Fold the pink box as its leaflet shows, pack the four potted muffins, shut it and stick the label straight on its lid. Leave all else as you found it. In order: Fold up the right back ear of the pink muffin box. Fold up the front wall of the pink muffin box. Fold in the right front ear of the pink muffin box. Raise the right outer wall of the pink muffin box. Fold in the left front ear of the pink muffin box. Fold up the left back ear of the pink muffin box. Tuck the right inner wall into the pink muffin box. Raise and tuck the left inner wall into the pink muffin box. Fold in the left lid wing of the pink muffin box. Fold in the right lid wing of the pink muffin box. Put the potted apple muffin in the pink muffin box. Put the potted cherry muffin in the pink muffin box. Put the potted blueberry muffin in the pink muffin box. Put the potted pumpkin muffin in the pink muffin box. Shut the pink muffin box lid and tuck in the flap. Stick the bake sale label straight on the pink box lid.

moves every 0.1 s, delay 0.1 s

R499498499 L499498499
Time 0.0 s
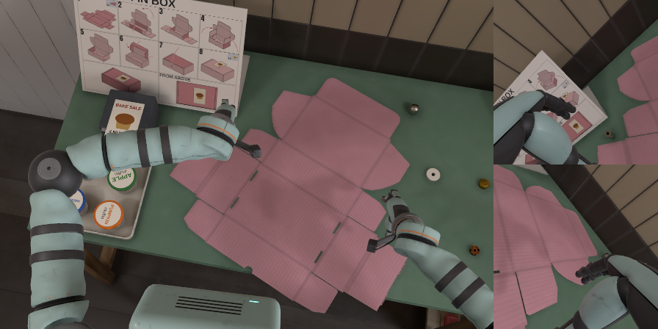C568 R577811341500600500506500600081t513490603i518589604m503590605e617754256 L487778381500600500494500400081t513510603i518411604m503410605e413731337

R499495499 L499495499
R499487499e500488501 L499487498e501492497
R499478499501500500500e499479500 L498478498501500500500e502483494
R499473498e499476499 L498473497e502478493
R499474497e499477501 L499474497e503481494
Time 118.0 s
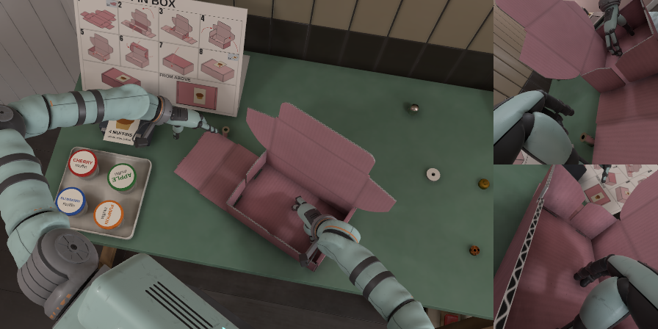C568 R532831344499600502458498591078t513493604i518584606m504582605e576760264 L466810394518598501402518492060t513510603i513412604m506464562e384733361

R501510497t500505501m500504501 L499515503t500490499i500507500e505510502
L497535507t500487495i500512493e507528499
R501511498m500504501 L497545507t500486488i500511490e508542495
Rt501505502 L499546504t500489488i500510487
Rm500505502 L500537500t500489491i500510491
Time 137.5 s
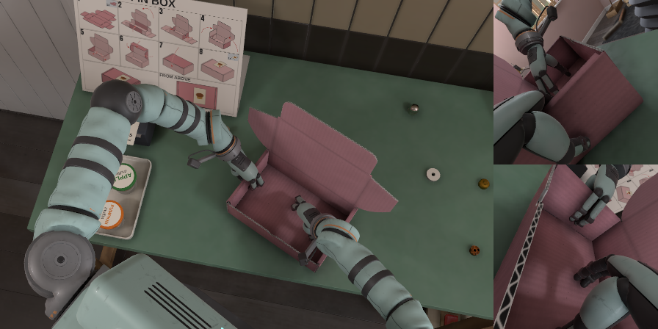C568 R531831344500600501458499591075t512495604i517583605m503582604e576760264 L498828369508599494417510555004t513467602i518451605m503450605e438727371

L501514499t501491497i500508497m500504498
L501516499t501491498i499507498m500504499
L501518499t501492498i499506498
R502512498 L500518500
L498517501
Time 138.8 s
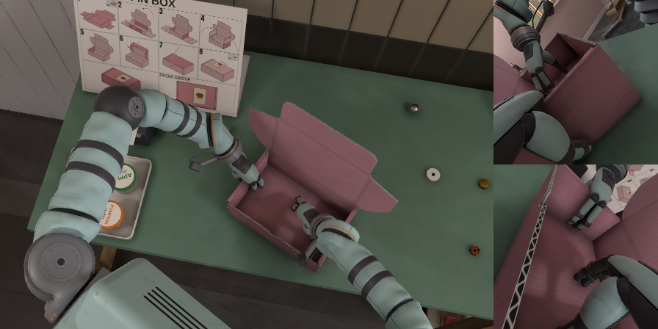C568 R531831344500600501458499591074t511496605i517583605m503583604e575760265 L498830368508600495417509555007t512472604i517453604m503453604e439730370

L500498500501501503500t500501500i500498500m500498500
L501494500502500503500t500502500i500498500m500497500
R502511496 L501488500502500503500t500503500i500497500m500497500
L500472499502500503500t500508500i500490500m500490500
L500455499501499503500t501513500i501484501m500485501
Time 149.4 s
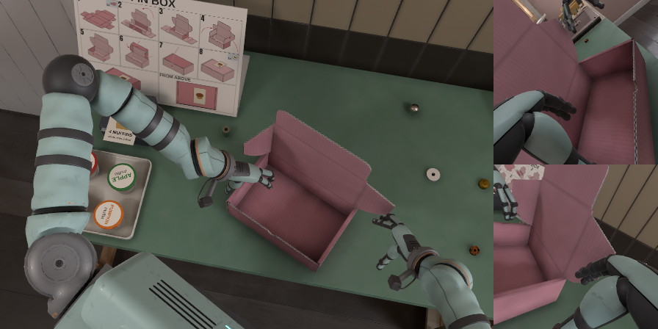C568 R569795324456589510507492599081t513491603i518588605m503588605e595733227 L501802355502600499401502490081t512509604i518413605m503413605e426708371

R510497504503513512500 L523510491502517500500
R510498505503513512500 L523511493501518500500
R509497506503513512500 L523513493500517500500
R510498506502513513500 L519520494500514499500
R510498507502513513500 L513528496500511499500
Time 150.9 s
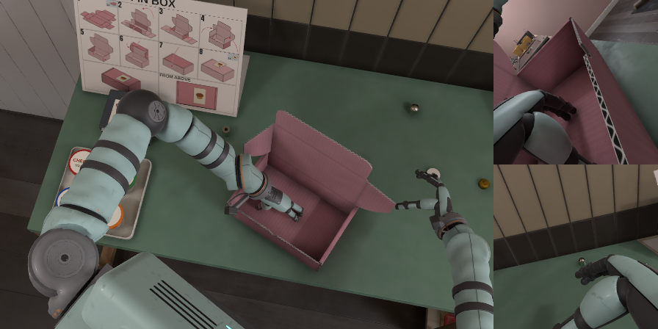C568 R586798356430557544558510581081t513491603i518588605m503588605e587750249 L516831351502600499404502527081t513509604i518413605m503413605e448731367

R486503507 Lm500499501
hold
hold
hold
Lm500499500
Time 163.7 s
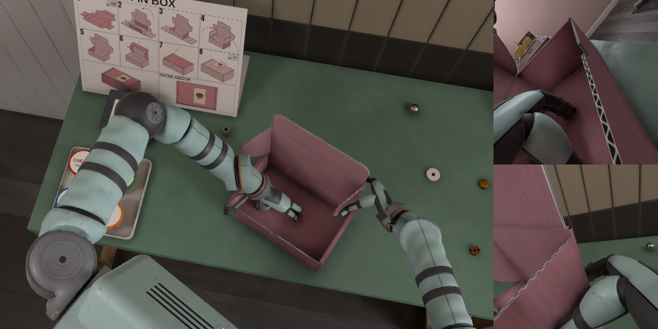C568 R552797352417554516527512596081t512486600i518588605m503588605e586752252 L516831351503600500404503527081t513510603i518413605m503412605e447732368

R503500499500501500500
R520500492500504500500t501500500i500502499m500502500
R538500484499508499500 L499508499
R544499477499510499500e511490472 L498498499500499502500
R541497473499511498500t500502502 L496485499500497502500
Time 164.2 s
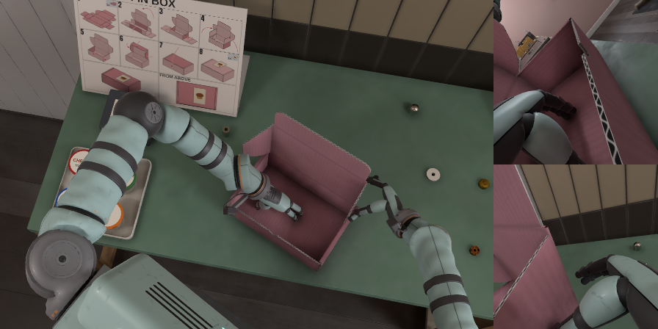C568 R560797349419554521533512594081t513486600i518589604m503589605e588752247 L516831351503600500404503527081t513509603i518413605m503412605e447732368

R528493473500508492500t500503503 L494465500500495501500t500500501
R514489474500504486500 L489451500500494500500t500503500m500501499
R504488478500502483500 L483448500502495500500t500504500
R500488482500501482500 L478453503504497499500m500501499
R498489484500499483500e505451503 L469470507508501499500
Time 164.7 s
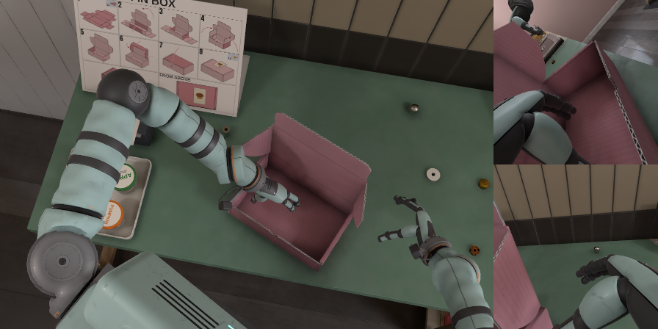C568 R575794334436570532547503588081t513489603i518590604m503589605e595731232 L510810352502600503402502519081t513508604i518413605m503412606e437711370

R497490484499498485500e502476492 L461486511511504499500
R497491484499499485500e500505477 L456495516511503499500
R499490483500501483500e499512474 L454498521509500500500
R500489482501501482500 L452499522505497500500
R500489482501500482500 L452500522501495500500
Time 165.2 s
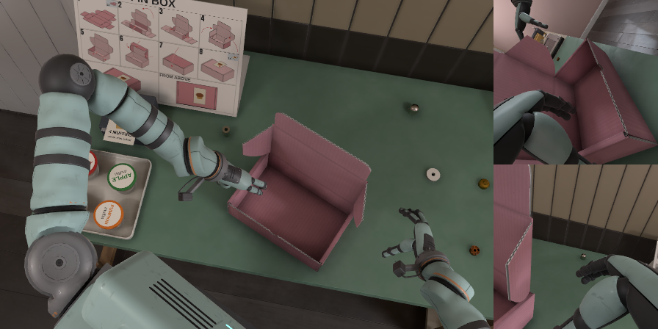C568 R576789325460586531545489589081t513489603i518590604m503589605e595728222 L488804361504598520402500521081t513509604i518413605m503412605e412708370

R500489482500500482500 L450501518500494500500
R499490483500500482500 L448501511500494500500
R499490483500500483500 L447500506500494501500
R499490482500500483500 L447500502500495501500
R500490482500500483500 L447501500500496501500
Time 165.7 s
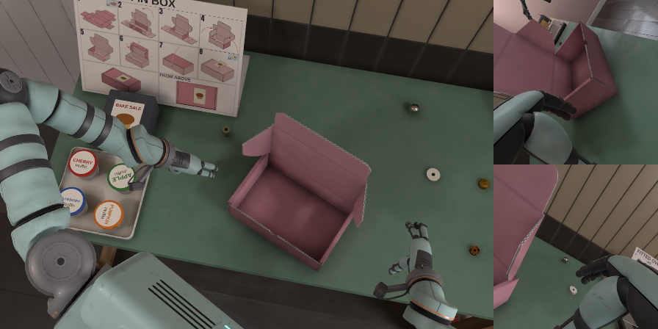C568 R577784316492594532539474588081t513489603i518590604m503589605e594726213 L460805368502598521401500510081t513509604i518413605m503412605e385706360

R500491482500500483500 L447501499500496500500
R500493488500500488500 L448501500500495500500
R500497495500500495500 L447501500500495501500
L455501500500496501500
L468500500
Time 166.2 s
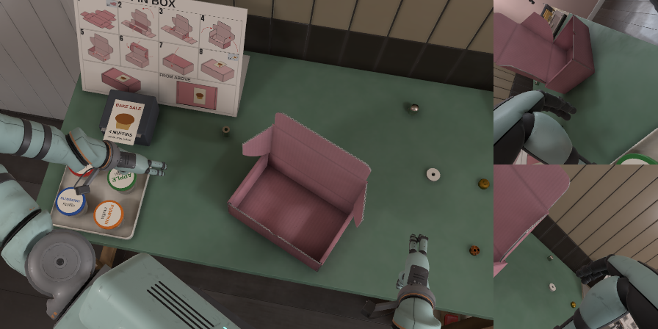C568 R578780310512594532532466588081t513489603i518590604m503589605e593725210 L433805368501598521400500502081t513509604i518413605m503412605e368704346

L482500500500499501500e490501488
R500499499 L493499500
hold
hold
hold
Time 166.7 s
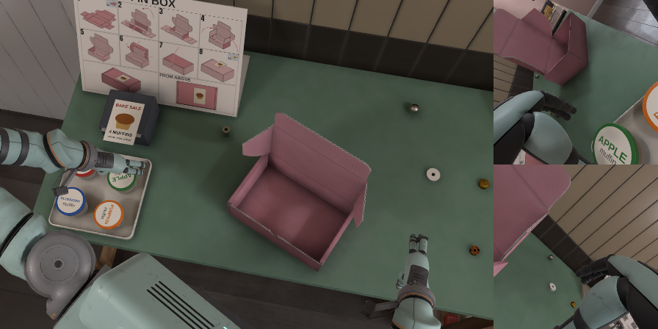C568 R578781310512594532532466588081t513489603i518590604m503589605e593725210 L424806369500598521400500500081t513509604i518413605m503412605e363704339

hold
hold
R500499498
hold
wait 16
L497509500e505503510
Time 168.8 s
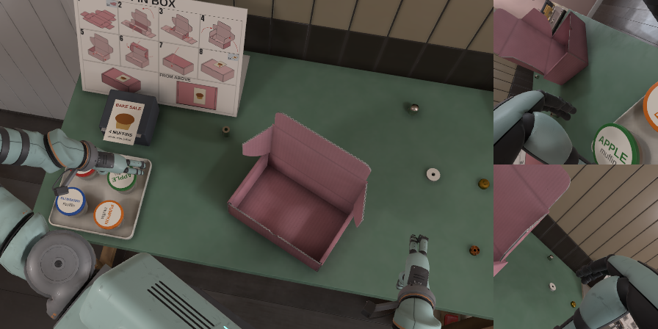C568 R578781310512594532532466588081t513489603i518590604m503589605e593725209 L424806369500598521400500500081t513509604i518413605m503412605e363704339

L496520501500499500500e506510515
L496525501e503518513
L496524500e490531498
L497522499e488531495
L496522499
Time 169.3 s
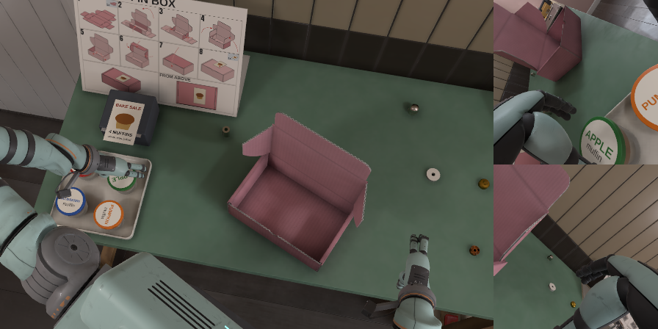C568 R578781310512594532532466588081t513489603i518590604m503589605e593725209 L423815369499598520400499500081t513509604i518413605m503412605e364712343

L497514500
hold
hold
hold
hold
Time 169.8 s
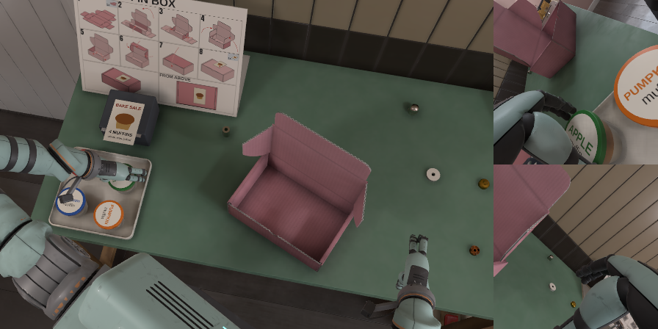C568 R578781310512594532532466588081t513489603i518590604m503589605e593725209 L422820369499598521400500499081t513509604i518413605m503412605e362717342

hold
L498498499
hold
L499498499
hold
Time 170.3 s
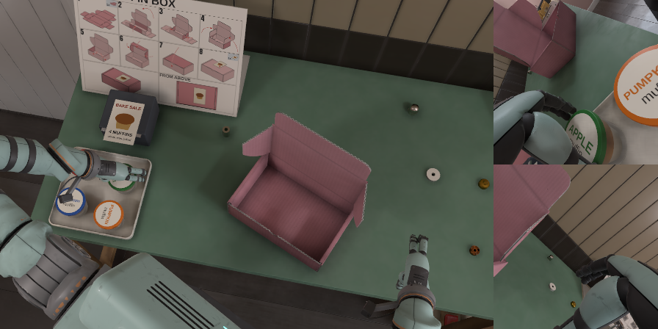C568 R578781310512594532532466588081t513489603i518590604m503589605e593725209 L422820369499598521400500499081t513509604i518413605m503412605e362717342

hold
Lt500495501i500504501m500502500
Lt500490501i500510501m500507500
Lt500486501i500514501m500512500
Lt500488500i500512500m500512500
Lt500499500i500498500m500512500
Lt500499500i500499500m500499500
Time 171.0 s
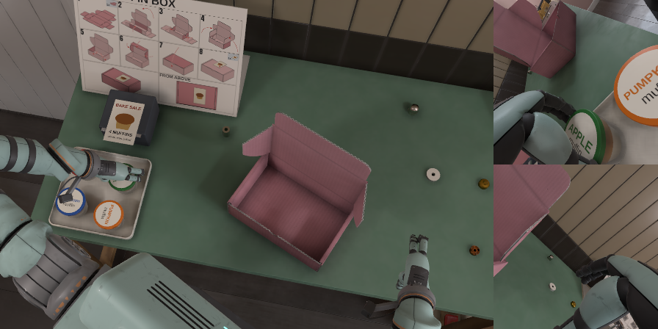C568 R578781310512594532532466588081t513489603i518590604m503589605e593725209 L422820369499598521400500499065t513501604i518423605m503423605e362717342

Lt500493501i500502500m500499500
Lt500488501i500506500
Lt500490501m500502500
Lm500504500
Li500506501
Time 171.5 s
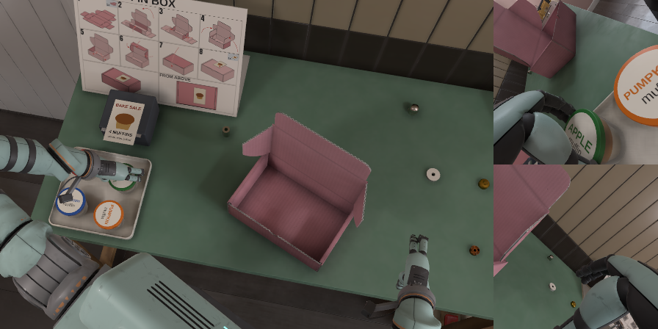C568 R578781310512594532532466588081t513489603i518590604m503589605e593725209 L422820369499598521400500499065t513499605i518422605m503421606e362717342

hold
hold
hold
hold
Le502499502
hold
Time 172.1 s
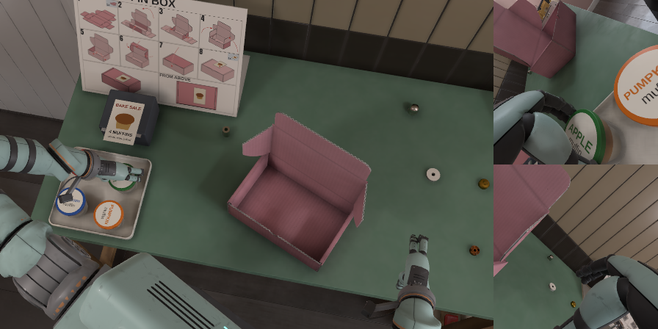C568 R578781310512594532532466588081t513489603i518590604m503589605e593725209 L422820369499598521400500499065t513500605i518422606m503422606e362717342

Le504498504
L499494499
L499485499
L499474498
L500463498
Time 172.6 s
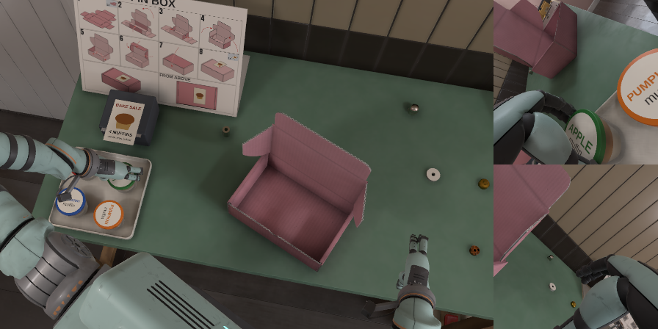C568 R578781310512594532532466588081t513489603i518590604m503589605e593725209 L422817370499598521400500499065t513500605i518423606m503422606e363713343

L503458498
L508458498499501500500e499472485
L516467498499502500500
L526481499500503500500
L533491498499503500500
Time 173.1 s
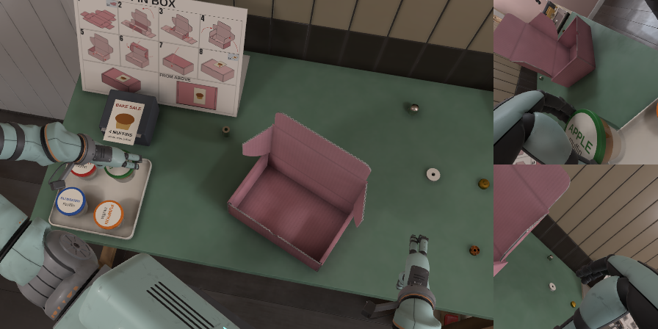C568 R578781310512594532532466588081t513489603i518590604m503589605e593725209 L426797369500598521400500501065t513500605i518423606m503422606e363698337

L537495498499503499500
L538497499500503499500e492544509
L538498500501503499500e492555509
L541497500502504499500e501561514
L548497499501505499500e514562519
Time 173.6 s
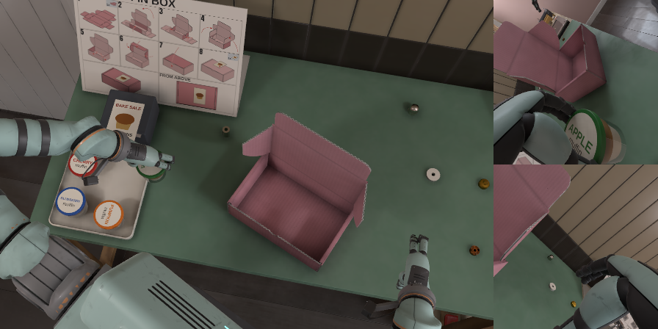C568 R578781310512594532532466588081t513489603i518590604m503589605e593725209 L445795369501598520400500507065t513500605i518423606m503422606e362715342

L551498498500505500500e527555524
L552498496501505500500e535544525
L550498491501505500500e538536523
L548498487500505499500e540529521
L546498480500506499500
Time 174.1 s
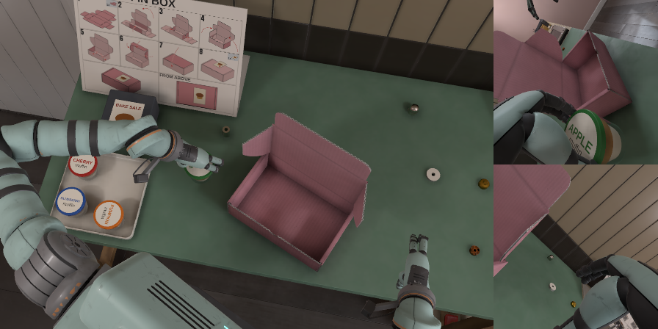C568 R578781310512594532532466588081t513489603i518590604m503589605e593725209 L473795367503598520401499516065t513500605i518423606m503422606e377743355

L544498476500506499500
L545498478500504499500
L546498481500502500500
L548499485500501500500
L549499488e551508505
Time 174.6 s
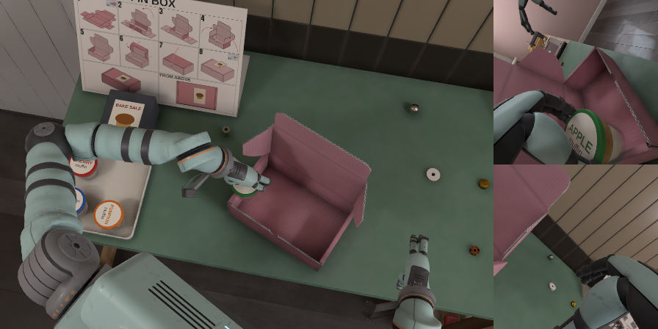C568 R578781310512594532532466588081t513489603i518590604m503589605e593725209 L502795356504598520403499524065t513500605i518423606m503422606e408757363

L548499489e550505502
L548498489i499505500m501503499e550505498
L548499488e549504495
L546499489e547502493
L537499492e537501492
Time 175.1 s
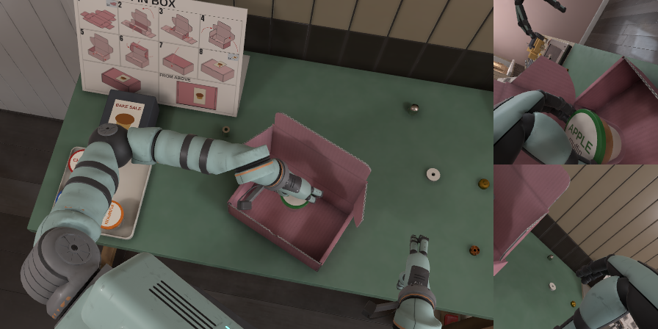C568 R578781310512594532532466588081t513489603i518590604m503589605e593725209 L529796349504598520403499525065t513500605i518423605m504422605e437758362

L526498495
L512498498
L502499499
hold
hold
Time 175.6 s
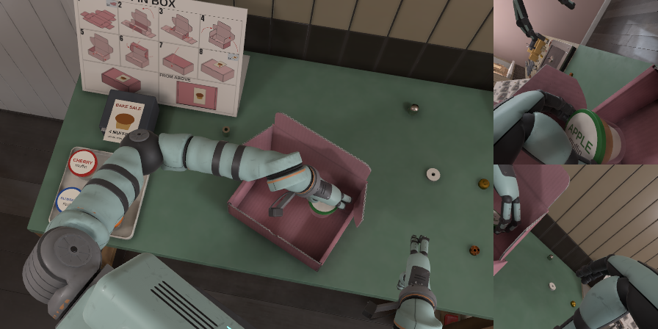C568 R578781310511594532532466588081t513489603i518590604m503589605e593725209 L540796347504598520403499525065t513500605i518423605m504422605e444758360

hold
hold
L498498501
hold
hold
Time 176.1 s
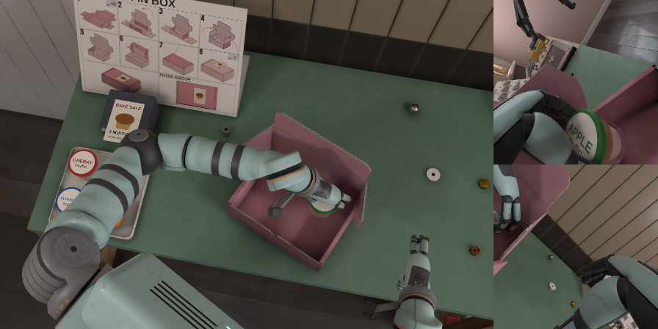C568 R578781310511594532532466588081t513489603i518590604m503589605e593725209 L539796348505598520403500525065t513500605i518423605m504422605e443758360

L498499500
hold
hold
L500504502
L502512505
L502521507
